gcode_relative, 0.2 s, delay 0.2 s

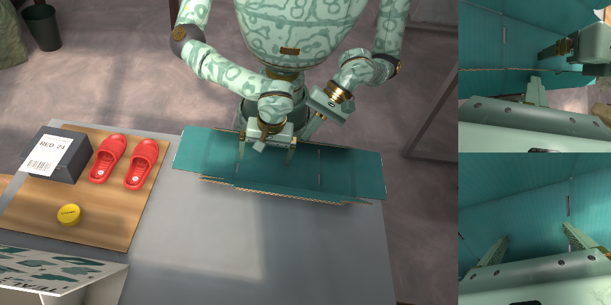R 497 -38 815, 0 0 -100, -2 -100 0, 110. L 436 61 857, 38 -41 -83, -20 -91 37, 0. Base. Camera 1115 -77 1557, -64 -6 -77, -14 99 4

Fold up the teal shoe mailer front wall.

T1 G91 G1 X0.0 Y0.0 Z0.0 A0.0 B0.0 C0.0 S110.0
T2 G91 G1 X-35.6 Y28.4 Z5.7 A-2.3 B3.7 C-1.1 S0.1
